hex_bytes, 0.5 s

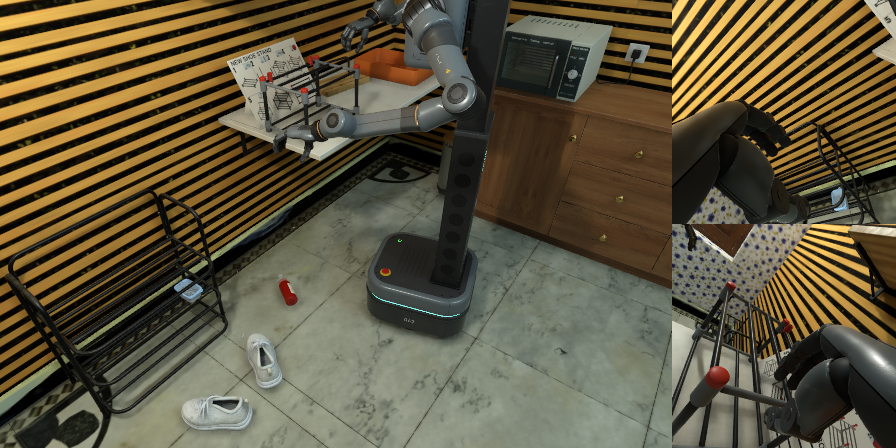R 60 561 1963, -31 94 -14, -82 -33 -46, 30, tips 17 24 123, 26 70 125, 6 70 125, -15 70 121. L -154 687 1289, -37 92 16, 85 40 -35, 60, tips 17 -9 124, 27 -85 125, 6 -85 125, -16 -85 121. Base. Camera 1642, -1 60 80, 100 2 0

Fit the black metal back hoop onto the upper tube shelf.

4DB6507AB71468FBE9AE2800800800800800800800800800800800800800800800800800800600800800800800800800800800800800800800800800800
